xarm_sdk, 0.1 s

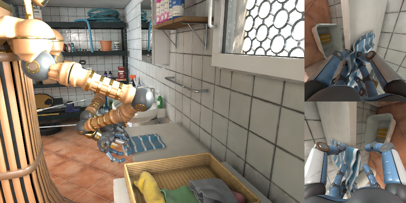R 451 -72 4, 79 -4 -62, -40 72 -56, 84, tips 0 -52 179, 52 0 179, 0 52 179, -52 0 179. L 484 70 28, 81 -4 -58, 45 69 57, 6, tips 0 11 179, 17 -3 181, 7 -14 182, -10 1 180. Base. Camera 253 -1242 611, 29 92 -25, 95 -30 -1
right.set_servo_cartesian([451.5, -72.1, 3.7, -137.9, 33.7, -124.2])
right.set_gripper_position(366)
right.move_thumb(0.0, -52.0, 178.9)
right.move_index(52.2, 0.2, 179.0)
right.move_middle(-0.3, 51.8, 178.7)
right.move_ring(-51.7, 0.0, 178.8)
left.set_servo_cartesian([483.7, 70.3, 27.7, 135.5, 35.0, 117.5])
left.set_gripper_position(25)
left.move_thumb(0.0, 11.5, 179.4)
left.move_index(17.1, -2.8, 181.2)
left.move_middle(7.0, -14.0, 181.8)
left.move_ring(-10.0, 0.6, 180.3)
base.move(0.0, 0.0, 0.0)

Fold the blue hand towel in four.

right.set_servo_cartesian([455.2, -69.5, 2.2, -137.4, 33.8, -123.9])
right.move_index(52.2, 0.2, 178.9)
right.move_ring(-51.8, -0.1, 178.8)
left.set_servo_cartesian([483.6, 70.2, 27.7, 135.6, 35.0, 117.6])
left.set_gripper_position(0)
left.move_thumb(0.0, 3.4, 175.2)
left.move_index(1.3, -0.4, 172.8)
left.move_middle(0.0, 2.5, 172.6)
left.move_ring(3.6, -0.5, 172.8)
base.move(0.0, 0.1, 0.0)
